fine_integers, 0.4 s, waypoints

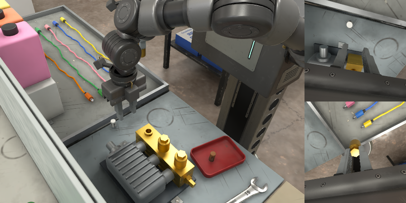R 357 -180 173, 0 0 -100, -23 -97 0, 18. L 518 -17 88, -1 0 -100, -100 -6 1, 34. Camera 785 457 650, -43 -58 -69, -81 59 2
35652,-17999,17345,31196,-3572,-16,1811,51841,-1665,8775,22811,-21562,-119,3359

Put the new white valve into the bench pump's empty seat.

35666,-17982,17365,31199,-3571,-28,12,54448,-5685,5362,22858,-21586,-11,3359
